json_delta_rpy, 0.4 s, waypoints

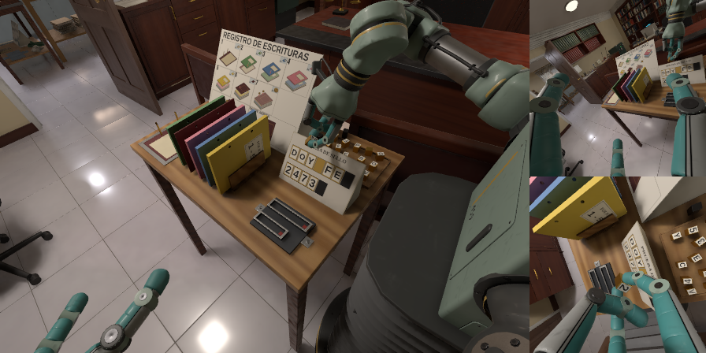R 431 -72 1035, 38 15 -91, -78 -47 -41, 24, tips 0 28 102, 13 9 147, -14 7 148. L 434 390 1174, 54 -84 -7, -84 -54 -3, 142, tips 0 82 147, 71 -41 147, -71 -41 147. Camera 211 345 1411, 46 -51 -73, -80 -60 -8

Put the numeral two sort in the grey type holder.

{"right": {"position": {"x": 26.2, "y": 109.2, "z": -52.9}, "rotation": {"roll": -10.8, "pitch": 14.4, "yaw": 27.9}, "grip": 0.06, "thumb": {"thumb_x": 0.0, "thumb_y": -0.3, "thumb_z": 0.7}, "index": {"index_x": -9.0, "index_y": -1.5, "index_z": -3.5}, "middle": {"middle_x": 8.9, "middle_y": -0.6, "middle_z": -3.3}}, "left": {"position": {"x": -0.3, "y": 0.0, "z": 0.2}}}
